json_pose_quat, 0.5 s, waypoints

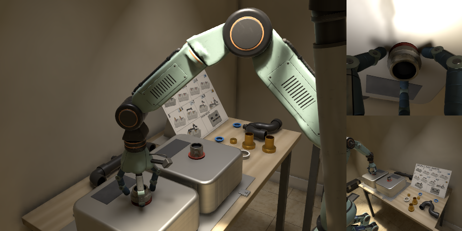R 431 238 150, 1 1 -100, 12 99 1, 68, tips 0 -42 146, 36 21 147, -36 21 146. Base. Camera -203 742 725, 64 -66 -39, -73 -68 -5
{"arm": {"position": [0.431, 0.238, 0.150], "rotation": [0.003, 0.059, 0.998, 0.003], "gripper": 0.068, "thumb": [0.000, -0.042, 0.146], "index": [0.036, 0.021, 0.147], "middle": [-0.036, 0.021, 0.146]}, "base": [0.000, 0.000, 0.000]}

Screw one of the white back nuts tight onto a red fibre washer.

{"arm": {"position": [0.429, 0.238, 0.150], "rotation": [0.004, -0.374, 0.928, 0.001], "gripper": 0.056, "thumb": [0.000, -0.035, 0.147], "index": [0.030, 0.017, 0.147], "middle": [-0.030, 0.018, 0.147]}}
